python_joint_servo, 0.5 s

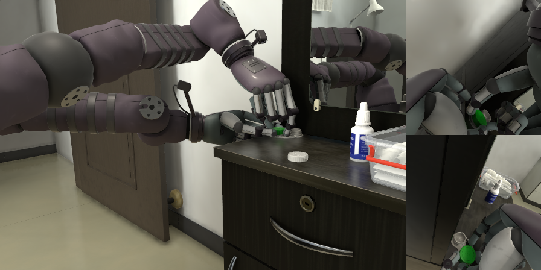R joints 5 68 31 26 -87 101 125, 775 -405 641, 23 -12 -97, -45 -89 0, 18, tips 15 17 140, 15 65 141, 7 35 79, -9 32 71, -22 32 63. L joints -18 93 59 36 -49 2 56, 778 -396 634, -1 -99 -12, -100 1 0, 12, tips 15 -22 139, 15 -61 140, 7 -38 65, -9 -37 58, -23 -36 52. Torso joints 111. Camera 92 -680 789, 81 54 -21, 55 -84 -4
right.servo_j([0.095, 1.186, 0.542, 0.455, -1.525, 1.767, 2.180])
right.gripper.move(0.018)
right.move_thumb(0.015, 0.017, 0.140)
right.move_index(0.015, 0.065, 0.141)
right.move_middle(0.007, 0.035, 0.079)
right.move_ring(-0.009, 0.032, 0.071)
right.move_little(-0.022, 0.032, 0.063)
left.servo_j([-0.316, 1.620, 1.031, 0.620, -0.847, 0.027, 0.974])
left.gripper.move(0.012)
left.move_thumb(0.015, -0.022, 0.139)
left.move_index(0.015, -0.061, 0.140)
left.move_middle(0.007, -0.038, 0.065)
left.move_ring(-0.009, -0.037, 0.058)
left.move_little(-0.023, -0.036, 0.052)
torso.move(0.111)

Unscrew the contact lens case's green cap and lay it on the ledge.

right.servo_j([0.036, 1.274, 0.481, 0.279, -1.533, 1.769, 2.092])
right.gripper.move(0.000)
right.move_thumb(0.016, 0.027, 0.138)
right.move_index(0.016, 0.055, 0.138)
right.move_middle(0.007, 0.035, 0.078)
right.move_ring(-0.009, 0.032, 0.068)
right.move_little(-0.022, 0.032, 0.061)
left.servo_j([-0.315, 1.617, 1.030, 0.623, -0.845, 0.029, 0.975])
left.gripper.move(0.000)
left.move_thumb(0.016, -0.040, 0.134)
left.move_index(0.017, -0.042, 0.134)
torso.move(0.110)
